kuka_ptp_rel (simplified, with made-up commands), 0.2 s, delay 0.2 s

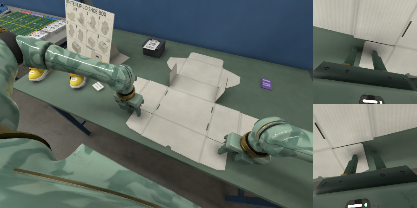R joints 88 47 -106 127 94 -85 109, 368 -167 14, 0 7 -100, -1 -100 -7, 44. L joints 96 61 -114 125 95 -77 88, 381 251 14, 0 -7 -100, -2 -100 7, 44. Torso joints 279. Base. Head 25 55. Camera 155 30 503, 52 24 -82, 42 -91 0

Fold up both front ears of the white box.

R: PTP_REL {A1 -0.10, A2 -2.22, A3 0.00, A4 -0.48, A5 -0.05, A6 -0.32, A7 1.91}
R: GRIP(44.7)
L: PTP_REL {A1 -0.17, A2 -1.85, A3 0.14, A4 0.28, A5 -0.31, A6 -0.30, A7 2.35}
L: GRIP(44.4)
